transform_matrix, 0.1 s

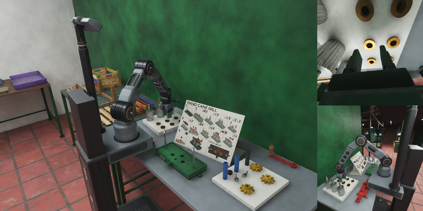R 484 213 84, 0 -1 -100, 6 -100 1, 48. Base. Camera -403 -1252 918, 45 80 -40, 85 -51 -7
matrix: 0.998 0.060 -0.005 0.484 0.060 -0.998 -0.006 0.213 -0.005 0.005 -1.000 0.084; gripper: 0.048
base: 0.000 0.000 0.000

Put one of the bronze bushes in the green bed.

matrix: 0.998 0.060 -0.005 0.485 0.060 -0.998 -0.006 0.213 -0.005 0.005 -1.000 0.079
